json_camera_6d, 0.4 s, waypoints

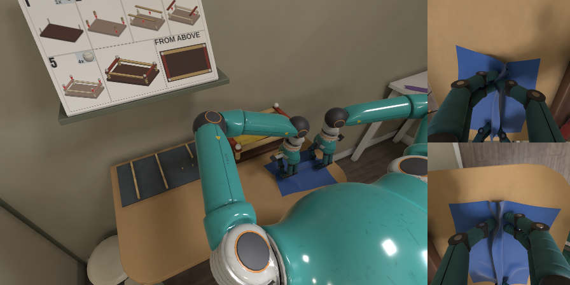R 432 83 905, 4 72 70, 39 63 -67, 13, tips 0 -15 146, 12 15 147, -12 15 147. L 277 116 856, 3 71 70, -39 -64 66, 0, tips 0 5 142, 12 -8 144, -12 -8 145. Base. Camera 719, -3 -72 -69
{"right": {"position": [0.432, 0.083, 0.905], "rotation": [0.920, -0.297, 0.255, 0.389, 0.631, -0.671], "gripper": 0.013, "thumb": [0.000, -0.015, 0.146], "index": [0.012, 0.015, 0.147], "middle": [-0.012, 0.015, 0.147]}, "left": {"position": [0.277, 0.116, 0.856], "rotation": [-0.922, 0.292, -0.253, -0.385, -0.642, 0.663], "gripper": 0.000, "thumb": [0.000, 0.005, 0.142], "index": [0.012, -0.008, 0.144], "middle": [-0.012, -0.008, 0.145]}, "base": [0.000, 0.000, 0.000]}

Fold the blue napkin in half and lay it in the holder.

{"right": {"position": [0.431, 0.082, 0.907], "rotation": [0.920, -0.297, 0.255, 0.390, 0.632, -0.670], "gripper": 0.000, "thumb": [0.000, -0.005, 0.146], "index": [0.012, 0.006, 0.147], "middle": [-0.012, 0.008, 0.147]}, "left": {"position": [0.277, 0.116, 0.856], "rotation": [-0.922, 0.292, -0.253, -0.385, -0.642, 0.663], "gripper": 0.000, "thumb": [0.000, -0.001, 0.139], "index": [0.012, -0.004, 0.143], "middle": [-0.012, -0.003, 0.143]}, "base": [0.000, 0.000, 0.000]}
